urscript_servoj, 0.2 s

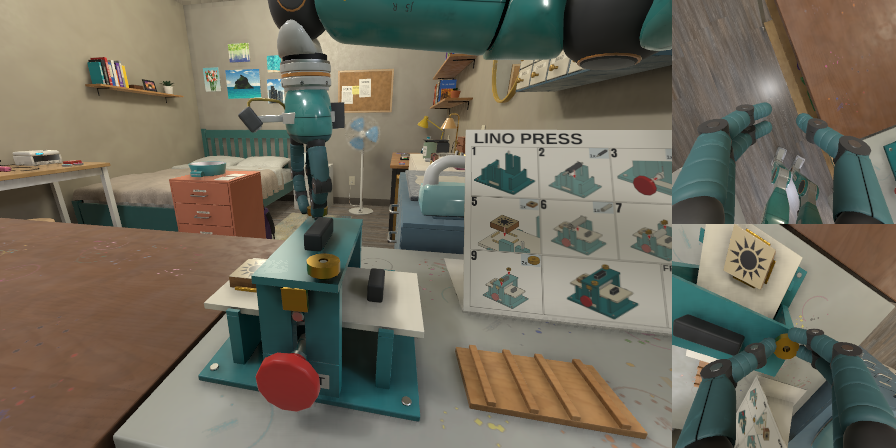R joints 83 54 -59 86 -98 98 -120, 539 -219 166, 4 -6 -100, 98 -21 5, 16, tips 0 -17 144, 12 12 145, -12 20 146. L joints 68 76 -41 132 -108 101 1, 425 280 219, 38 17 -91, 41 -91 0, 27, tips 0 22 146, 12 -21 147, -12 -21 147. Torso joints 474. Base. Head -31 19. Camera 188 -48 270, 82 -48 -32, -51 -86 0
servoj([1.4497, 0.9405, -1.0292, 1.4979, -1.7085, 1.7025, -2.0917]) # right
rq_move(224) # right
set_thumb([0.000, -0.017, 0.144]) # right
set_index([0.012, 0.012, 0.145]) # right
set_middle([-0.012, 0.020, 0.146]) # right
servoj([1.1798, 1.3313, -0.7181, 2.3063, -1.8812, 1.7608, 0.0169]) # left
rq_move(201) # left
set_thumb([0.000, 0.022, 0.146]) # left
set_index([0.012, -0.021, 0.147]) # left
set_middle([-0.012, -0.021, 0.147]) # left
set_torso([0.474])
set_base([0.000, 0.000, 0.0000])
set_head([-0.5342, 0.3264])

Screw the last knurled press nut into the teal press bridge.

servoj([1.4535, 0.9280, -1.0268, 1.4812, -1.7094, 1.7186, -1.8961]) # right
rq_move(254) # right
set_thumb([0.000, 0.010, 0.130]) # right
set_index([0.012, -0.001, 0.139]) # right
set_middle([-0.012, -0.010, 0.131]) # right
servoj([1.1794, 1.3328, -0.7168, 2.3071, -1.8803, 1.7603, 0.0166]) # left
rq_move(202) # left
set_thumb([0.000, 0.022, 0.145]) # left
set_index([0.012, -0.022, 0.147]) # left
set_middle([-0.012, -0.021, 0.146]) # left
set_base([0.000, 0.000, -0.0001])
set_head([-0.5324, 0.3264])
